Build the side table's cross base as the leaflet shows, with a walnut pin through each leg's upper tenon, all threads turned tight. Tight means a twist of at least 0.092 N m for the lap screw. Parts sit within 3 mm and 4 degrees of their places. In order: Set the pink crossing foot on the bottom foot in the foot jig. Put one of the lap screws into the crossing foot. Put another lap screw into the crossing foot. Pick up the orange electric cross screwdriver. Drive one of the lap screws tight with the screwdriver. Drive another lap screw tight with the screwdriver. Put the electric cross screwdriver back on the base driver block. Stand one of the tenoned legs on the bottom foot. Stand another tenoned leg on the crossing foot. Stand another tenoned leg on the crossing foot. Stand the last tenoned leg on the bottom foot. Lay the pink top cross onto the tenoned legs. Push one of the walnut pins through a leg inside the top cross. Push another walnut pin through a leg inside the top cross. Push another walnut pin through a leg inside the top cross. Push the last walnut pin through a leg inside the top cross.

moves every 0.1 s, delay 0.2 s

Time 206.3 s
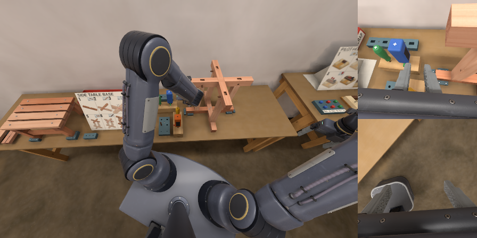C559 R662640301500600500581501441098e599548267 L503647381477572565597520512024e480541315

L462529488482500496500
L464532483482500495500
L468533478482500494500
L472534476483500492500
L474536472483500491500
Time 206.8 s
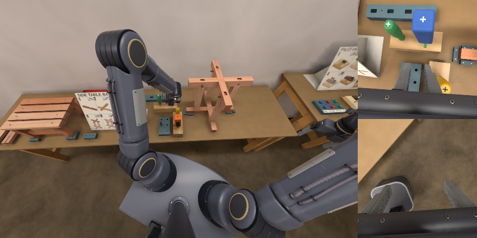C559 R663639301500600500581500441098e599548267 L482662376482591536598517507024e465543322

L476536471484500491500
L480537471485500492500
L483538473487500493500
L491529483492500495500
L497517494
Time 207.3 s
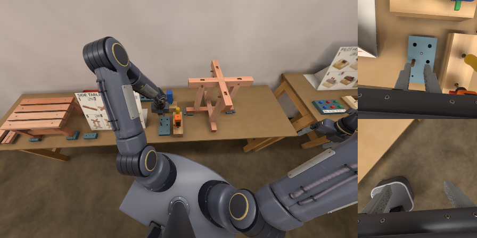C559 R663639301500600500581500441098e600548267 L469682362496600507600504504024e448553332

hold
L500501499
hold
L499500500
L499501500e505500502
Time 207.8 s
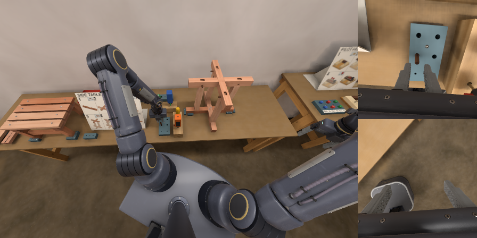C559 R663639301500600500581500441098e600548267 L467691358500600500600500504024e444560337

L499507500e508505506
L499514501501500500500e509510510
L499517500e508513511
L500515500
L500508499
